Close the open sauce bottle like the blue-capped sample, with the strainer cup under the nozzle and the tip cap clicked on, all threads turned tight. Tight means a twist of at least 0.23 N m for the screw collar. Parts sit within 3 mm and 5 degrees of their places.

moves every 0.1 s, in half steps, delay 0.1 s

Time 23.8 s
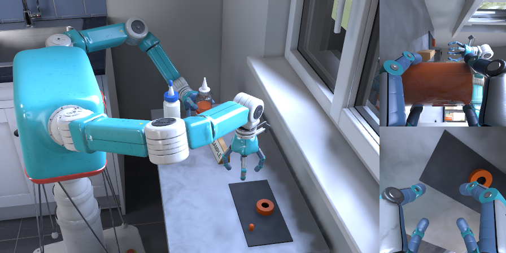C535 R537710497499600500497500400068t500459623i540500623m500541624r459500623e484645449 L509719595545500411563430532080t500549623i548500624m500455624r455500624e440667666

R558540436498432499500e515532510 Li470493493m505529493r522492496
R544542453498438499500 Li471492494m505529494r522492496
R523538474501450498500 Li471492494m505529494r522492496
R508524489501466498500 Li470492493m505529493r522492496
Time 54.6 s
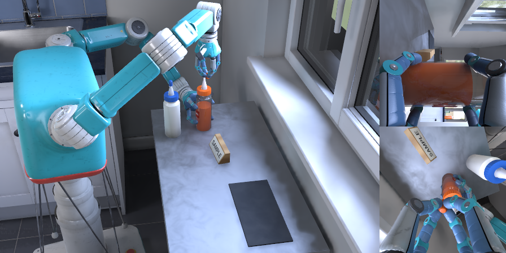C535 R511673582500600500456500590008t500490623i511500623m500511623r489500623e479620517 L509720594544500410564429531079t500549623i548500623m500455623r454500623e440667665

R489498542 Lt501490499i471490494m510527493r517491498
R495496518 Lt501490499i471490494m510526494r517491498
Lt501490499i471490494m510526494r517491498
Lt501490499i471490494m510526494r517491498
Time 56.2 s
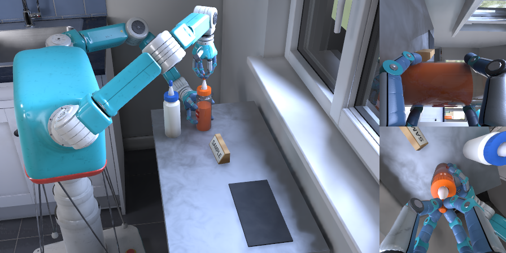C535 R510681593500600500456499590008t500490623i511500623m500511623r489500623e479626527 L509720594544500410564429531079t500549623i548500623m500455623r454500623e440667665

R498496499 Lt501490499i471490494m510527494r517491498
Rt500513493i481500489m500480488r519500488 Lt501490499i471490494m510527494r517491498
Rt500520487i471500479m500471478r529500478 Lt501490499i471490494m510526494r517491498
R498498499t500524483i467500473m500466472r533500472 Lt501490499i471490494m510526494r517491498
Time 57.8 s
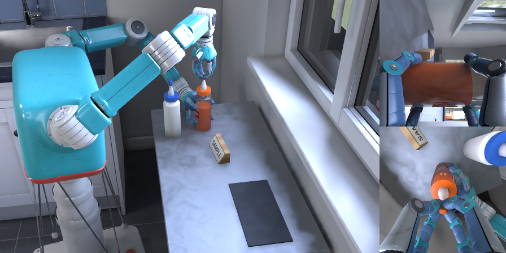C535 R509682593501600501456499590006t500492622i510500622m500511622r490500622e479626526 L509719594544500410563429531079t500549623i548500623m500455623r454500624e440668665

Lt501490499i471490494m510527493r516491498
Lt501490499i471490494m510528493r516491498
Lt501490499i471490494m510528493r516491498
Lt501490499i471490494m510528493r516491498
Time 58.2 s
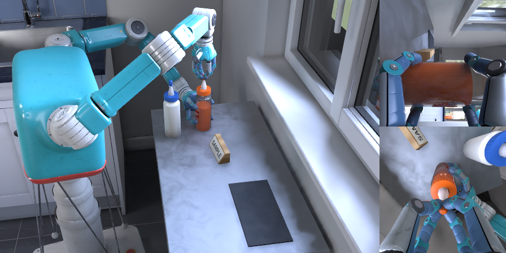C535 R509682593501600501456499590006t500492622i510500622m500511622r490500622e479626526 L509719594544500410563429531079t500549623i548500623m500455623r455500624e440668665

R500524500 Lt501490499i471490494m510528493r516491498
R500516500 Lt501490499i471490494m510528493r516491498
R500508500 Lt501490500i471490495m510528494r516491498
R500500500 Lt501490500i470490494m510527494r516491498
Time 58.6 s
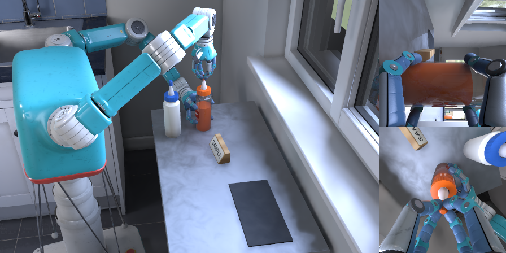C535 R509682593501600501456499590006t500492622i510500622m500511622r490500622e479626526 L509720594544500410563429531079t500549623i548500623m500455623r454500624e440668665

R500494500 Lt501490500i470490494m510526494r516491498
R498490499 Lt501490499i470490494m510526494r516491498
R498488499 Lt501490499i471490494m510526494r516491498
Lt501490499i472490494m510526494r517491498
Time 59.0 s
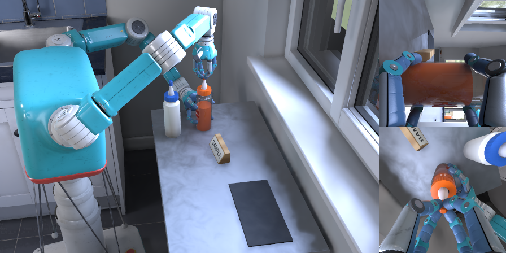C535 R510681593500600500456500590006t500492622i510500622m500511622r490500622e479626527 L509719594544500410564430532079t500549623i548500623m500455623r454500624e440667665

R497494501 Lt501490499i471490494m510525494r517491498
Lt501490500i472490495m510525495r517490498
Rt500517488i475500482m500474482r525500482 Lt501493500i479494498m506519497r512495499
R498496499t500505497i492500496m500492496r508500496 Lt500498500i494498500m502505500r503498500
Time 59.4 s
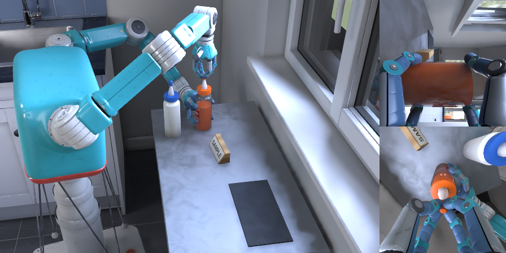C535 R510681593500600500456500590006t500491622i510500622m500511622r490500622e479626527 L509719594544500410563429532079t500549623i548500623m500455623r454500624e440667665

R498498499t500499500i501500500m500501500r499500500 Lt500501500i501500500m500499500r499500500
Rt500498500i502500500m500502500r498500500 Lt500502500i502500500m500498500r498500500
Rt500497499i503500499m500503499r497500499 Lt500503500i503500500m500497500r497500500
Rt500496499i503500499m500504499r496500499 Lt500505500i505500500m500494500r494500500
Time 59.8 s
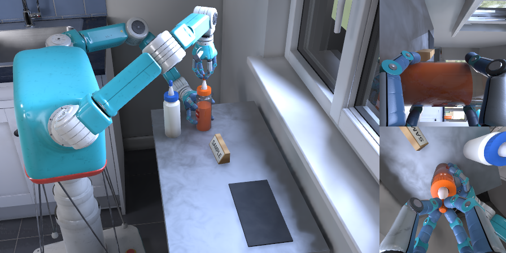C535 R510681593500600500456500590011t500489623i512500623m500513623r488500623e479626527 L509719594544500410564430531084t500550623i550500623m500453624r452500624e440667665

R498498499t500490500i510500500m500509500r491500500 Lt500511500i511500500m500486500r487500500
Rt500491501r491500501 Lt500508500i509500500m500488499r489500499
Ri508500501 Lt500504500i504500500m500493499r494500499
Rt500497501i503500501 Lm500499500
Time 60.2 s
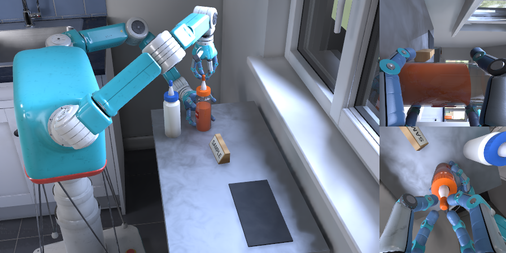C535 R510681593500600500456500590023t500482622i518500622m500519623r482500622e479626527 L509719594544500410564429531101t500558623i557500624m500444624r444500624e440667665

Ri501500500 Lt500499500m500501500
hold
R498494499t500495500i504500500m500505500r495500500 L496498503t500504500i504500500m500496500r496500500
R498478499t500493500i507500500m500507500r493500500 L493498512t500507500i507500500m500492500r493500500
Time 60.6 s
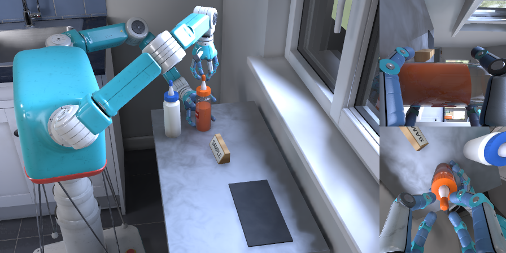C535 R510681593500600500456500590032t500478623i523500623m500523623r478500623e479626527 L509719594544500410564429531105t500559623i559500624m500441623r441500623e440667665

R496458500i506500500m500506500 L486498526m500493500
R496436500 L476496544
R496422498 L468496558
R496432498 L466498566
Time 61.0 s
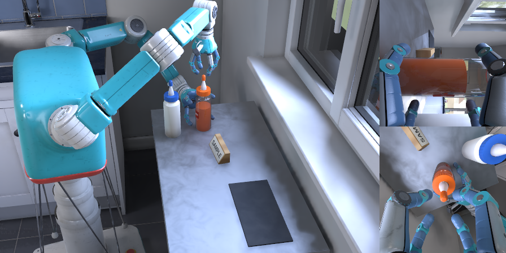C535 R510673593500600500456500590045t500471623i529500623m500529623r471500623e477624528 L506719600545500410563429531119t500566623i566500624m500433623r434500623e438666669

R497452501 L468498562
R498476499 L476498548
R498490499 L483496532
L491498513
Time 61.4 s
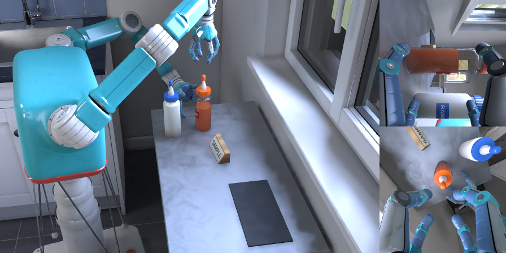C535 R509663593500600500456500590045t500471623i529500623m500529623r471500623e474623531 L500719613545500411563429532120t500566623i567500623m500433623r434500623e431664676

hold
hold
hold
L498496499
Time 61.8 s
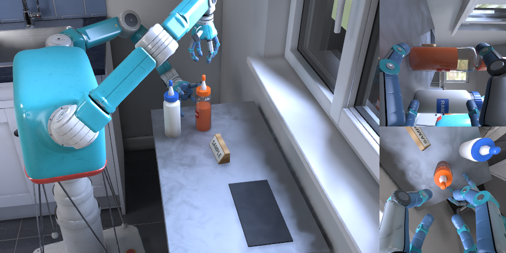C535 R509663593500600500456500590045t500471623i529500623m500529623r471500623e474623531 L499720614544500410564429531120t500566623i567500623m500433623r434500623e431664677

hold
hold
hold
hold
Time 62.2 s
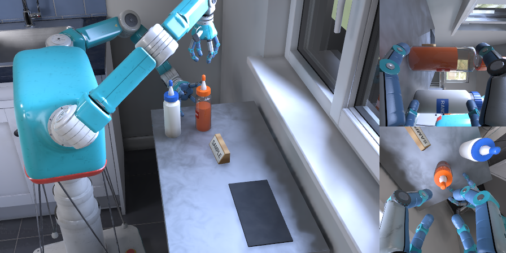C535 R509663593500600500456500590045t500471623i529500623m500529623r471500623e474623531 L499719614544500410564429531120t500566623i567500623m500433623r434500623e431664677

hold
hold
hold
hold
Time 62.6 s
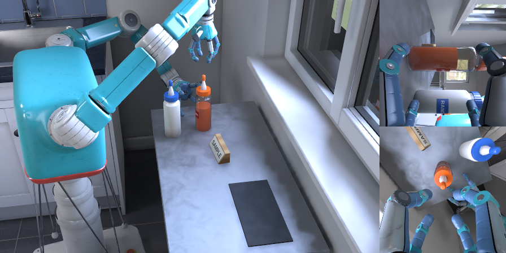C535 R509663593500600500456500590045t500471623i529500623m500529623r471500623e474623531 L499719614544500410564429531120t500566623i567500623m500433623r434500623e431664677

done
